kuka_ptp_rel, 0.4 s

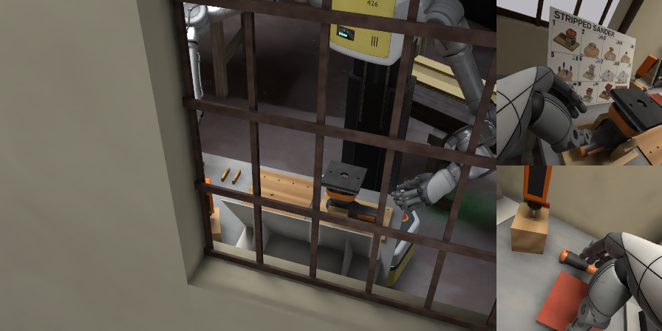R joints 62 57 -86 84 64 -23 46, 752 -279 72, -2 22 -98, 97 25 3, 104, tips 8 -14 130, 25 116 133, 6 117 133, -11 117 129. L joints -8 31 19 122 77 -69 28, 495 343 148, 7 -82 -57, -100 -8 0, 27, tips 15 -29 134, 24 -72 136, 6 -72 135, -11 -73 131. Torso joints 813. Base. Camera 1701 728 1358, -59 -45 -67, -58 81 -4

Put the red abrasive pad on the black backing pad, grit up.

R: PTP_REL {A1 0.52, A2 -0.37, A3 -0.92, A4 -2.13, A5 3.89, A6 1.21, A7 -3.69}
R: GRIP(103.6)
L: GRIP(26.8)
